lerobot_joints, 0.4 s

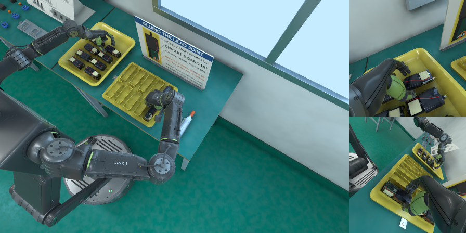R joints 64 63 -75 91 117 -67 -76, 440 -264 846, 1 5 -100, -3 100 5, 27, tips 15 25 124, 24 67 125, 6 67 125, -10 43 56, -22 42 51. L joints 45 34 -42 82 50 -60 34, 608 177 835, -2 -34 -94, -100 3 0, 49, tips 14 -15 124, 24 -78 125, 6 -79 125, -10 -40 66, -22 -39 59. Torso joints 393. Base. Camera 145 -580 1797, 30 20 -93, 55 -84 0
{"right_j1.pos": 63.7, "right_j2.pos": 62.9, "right_j3.pos": -75.0, "right_j4.pos": 90.9, "right_j5.pos": 116.9, "right_j6.pos": -66.6, "right_j7.pos": -76.0, "right_grip.pos": 28, "right_thumb_x.pos": 15.0, "right_thumb_y.pos": 25.3, "right_thumb_z.pos": 124.0, "right_index_x.pos": 23.6, "right_index_y.pos": 67.3, "right_index_z.pos": 125.1, "right_middle_x.pos": 6.4, "right_middle_y.pos": 67.0, "right_middle_z.pos": 125.3, "right_ring_x.pos": -10.0, "right_ring_y.pos": 43.3, "right_ring_z.pos": 55.8, "right_little_x.pos": -21.8, "right_little_y.pos": 41.5, "right_little_z.pos": 50.6, "left_j1.pos": 45.3, "left_j2.pos": 34.1, "left_j3.pos": -41.6, "left_j4.pos": 82.1, "left_j5.pos": 49.8, "left_j6.pos": -59.5, "left_j7.pos": 33.6, "left_grip.pos": 51, "left_thumb_x.pos": 14.5, "left_thumb_y.pos": -14.8, "left_thumb_z.pos": 124.3, "left_index_x.pos": 23.9, "left_index_y.pos": -78.3, "left_index_z.pos": 125.0, "left_middle_x.pos": 6.4, "left_middle_y.pos": -78.8, "left_middle_z.pos": 125.2, "left_ring_x.pos": -9.8, "left_ring_y.pos": -39.9, "left_ring_z.pos": 65.7, "left_little_x.pos": -21.7, "left_little_y.pos": -39.4, "left_little_z.pos": 59.1, "t1.pos": 392.8, "forward.pos": 0.0, "left.pos": 0.0, "turn_left.pos": 0.0}

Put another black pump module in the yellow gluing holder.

{"right_j1.pos": 63.3, "right_j2.pos": 62.7, "right_j3.pos": -75.0, "right_j4.pos": 90.5, "right_j5.pos": 116.8, "right_j6.pos": -66.2, "right_j7.pos": -76.4, "right_grip.pos": 13, "right_thumb_x.pos": 16.9, "right_thumb_y.pos": 41.3, "right_thumb_z.pos": 119.4, "right_index_x.pos": 22.6, "right_index_y.pos": 58.8, "right_index_z.pos": 123.0, "right_middle_x.pos": 5.7, "right_middle_y.pos": 58.5, "right_middle_z.pos": 122.2, "right_ring_x.pos": -10.1, "right_ring_y.pos": 43.5, "right_ring_z.pos": 55.6, "right_little_x.pos": -21.4, "right_little_y.pos": 41.5, "right_little_z.pos": 50.6, "left_j1.pos": 44.9, "left_j2.pos": 33.9, "left_j3.pos": -41.7, "left_j4.pos": 81.4, "left_j5.pos": 49.7, "left_j6.pos": -58.7, "left_j7.pos": 33.2, "left_grip.pos": 51, "left_thumb_x.pos": 14.5, "left_thumb_y.pos": -14.9, "left_thumb_z.pos": 124.3, "left_index_x.pos": 23.8, "left_index_y.pos": -78.5, "left_index_z.pos": 125.0, "left_middle_x.pos": 6.4, "left_middle_y.pos": -78.9, "left_middle_z.pos": 125.1, "left_ring_x.pos": -9.9, "left_ring_y.pos": -39.8, "left_ring_z.pos": 65.7, "left_little_x.pos": -21.2, "left_little_y.pos": -39.5, "left_little_z.pos": 58.3, "t1.pos": 392.8, "forward.pos": 0.0, "left.pos": 0.0, "turn_left.pos": 0.0}
